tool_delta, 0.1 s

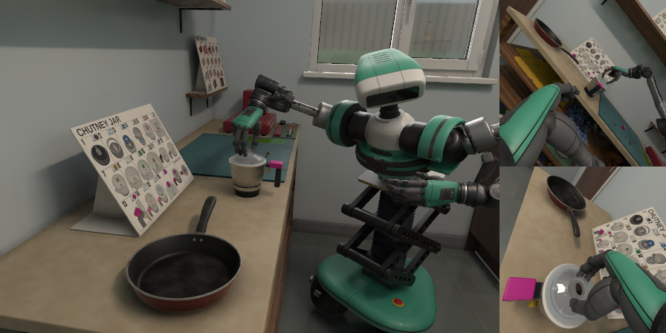R 2 297 1048, -2 100 2, -61 0 -79, 36, tips 16 20 124, 24 70 125, 6 71 125, -10 43 56, -22 41 51. L 458 340 938, -54 4 84, 84 -2 54, 96, tips 15 22 118, 21 -115 119, 4 -116 120, -13 -116 117, -28 -112 96. Base. Camera 1244, 1 32 95, 100 -3 0

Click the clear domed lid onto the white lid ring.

R500500501500500500485t501522494i499490498m500488496r499500500l501500501 L500500500t500500500i501501500m500500500r500500500l500500500 B500500500
